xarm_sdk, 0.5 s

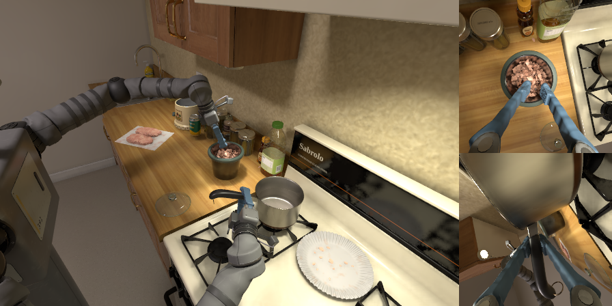R 660 -107 151, 45 89 -6, -29 8 -95, 10. L 707 182 181, 33 -8 -94, -22 -98 0, 22. Camera 355 -624 704, 36 75 -55, 91 -42 2
right.set_servo_cartesian([660.3, -106.8, 151.4, -93.9, 17.2, -27.7])
right.set_gripper_position(72)
left.set_servo_cartesian([706.7, 182.0, 180.6, 179.7, -20.1, -12.4])
left.set_gripper_position(152)

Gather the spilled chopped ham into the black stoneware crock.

right.set_servo_cartesian([660.1, -106.7, 152.6, -93.8, 16.4, -27.7])
right.set_gripper_position(2)
left.set_servo_cartesian([708.5, 117.4, 183.9, 172.5, -26.0, -22.4])
